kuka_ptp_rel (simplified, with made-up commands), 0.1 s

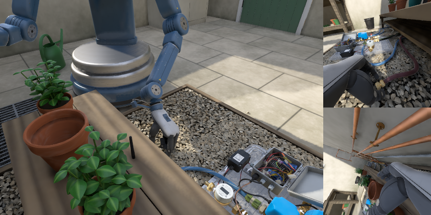R joints 23 13 -4 84 77 -60 49, 832 -106 552, 2 100 1, 91 -1 -42, 136, tips 21 -16 175, 30 148 177, 6 149 178, -18 150 173, -40 147 146. L joints 5 24 -25 72 -19 -45 110, 690 393 77, 36 -21 -91, -49 -87 0, 26, tips 21 -34 177, 22 -99 178, 9 -62 106, -14 -57 94, -30 -55 85. Torso joints 11. Camera 1295 485 775, -80 -10 -59, -11 99 -2

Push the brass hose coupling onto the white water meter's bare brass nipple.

L: PTP_REL {A1 0.08, A2 -0.16, A3 0.02, A4 -0.45, A5 -0.22, A6 0.30, A7 0.13}
